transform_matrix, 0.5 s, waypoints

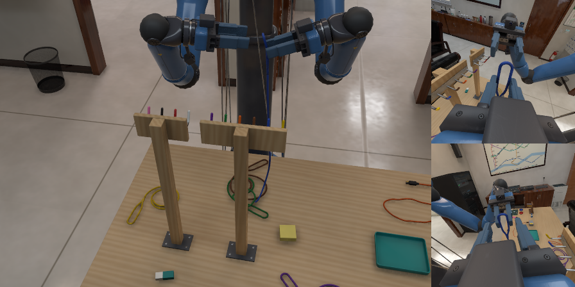R 506 -83 630, -2 99 -15, 100 2 -1, 52. L 503 -11 591, 1 -96 -27, -100 -2 0, 29. Camera 1487 -132 1151, -74 -3 -67, 0 100 -4
right matrix: 0.002 1.000 -0.022 0.506 0.148 0.022 0.989 -0.083 0.989 -0.005 -0.148 0.630; gripper: 0.052
left matrix: 0.009 -1.000 0.015 0.503 -0.274 -0.017 -0.962 -0.011 0.962 0.005 -0.274 0.591; gripper: 0.029

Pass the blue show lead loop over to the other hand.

right matrix: 0.011 1.000 -0.015 0.504 0.152 0.013 0.988 -0.056 0.988 -0.013 -0.152 0.625
left matrix: 0.009 -1.000 0.015 0.502 -0.273 -0.017 -0.962 -0.011 0.962 0.005 -0.274 0.591; gripper: 0.020
